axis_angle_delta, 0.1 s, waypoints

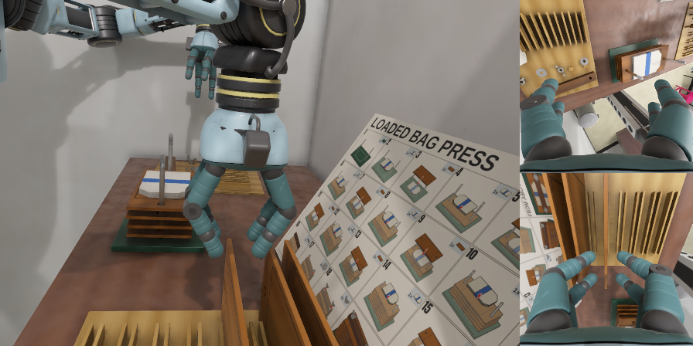R 536 -274 159, 0 1 -100, -100 -8 0, 28, tips 19 -22 131, 19 22 131, -19 22 131, -19 -22 131. L 448 357 265, -4 -37 -93, -9 -92 38, 112, tips 19 71 128, 19 -72 128, -19 -71 128, -19 71 128. Base. Camera 517 -639 333, 10 96 -27, 99 -7 10

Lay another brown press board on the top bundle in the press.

right position: 0.2 -0.6 -0.6; rotation: -0.47 0.34 -0.82 0.8; gripper: 2.7; thumb: 0.0 0.1 0.1; index: 0.0 0.0 0.0; middle: 0.0 0.0 0.0; ring: 0.0 0.0 0.0
left position: 0.0 0.1 0.0; rotation: -0.95 0.29 -0.11 0.2; thumb: 0.0 0.0 0.0; index: 0.0 0.0 0.0; middle: 0.0 0.0 0.0; ring: 0.0 0.1 0.0
base: 0.0 0.0 0.0
